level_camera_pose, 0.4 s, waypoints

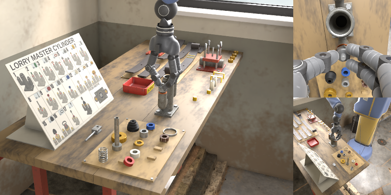R 68 491 1218, 0 100 1, 86 1 -51, 11, tips 0 -17 177, 15 16 178, -15 18 179. Base. Camera 629, 1 41 91, 100 -2 0
R517623554500600501586501449011t500500500i500500500m500500500 B500500500

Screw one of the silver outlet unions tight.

R517623555500600502522502403010m500496499
